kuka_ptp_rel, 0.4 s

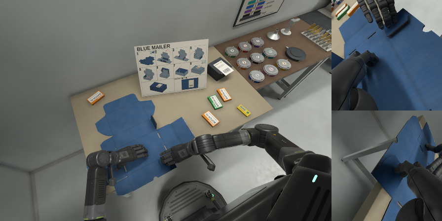R joints 40 29 -69 121 35 -70 -22, 345 -4 21, 37 -14 -92, -1 99 -15, 96, tips 15 -36 107, 22 129 107, 4 131 108, -13 131 105, -31 125 83. L joints 28 41 -28 91 81 -81 -69, 420 223 -2, 0 -1 -100, 0 100 -1, 96, tips 16 36 106, 21 -130 107, 4 -131 108, -13 -131 104, -31 -125 83. Torso joints 279. Base. Camera 157 176 885, 45 -24 -86, -45 -89 1

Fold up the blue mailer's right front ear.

R: PTP_REL {A1 5.60, A2 -0.33, A3 4.80, A4 5.03, A5 8.04, A6 -6.98, A7 2.08}
R: SET_index({index_x -1.5, index_y 3.3, index_z -1.7})
L: PTP_REL {A1 -0.02, A2 7.34, A3 4.94, A4 2.77, A5 3.99, A6 -2.49, A7 -3.41}
L: SET_thumb({thumb_x -0.2, thumb_y 1.3, thumb_z -0.7})
L: SET_middle({middle_x -0.4, middle_y -0.1, middle_z -0.7})
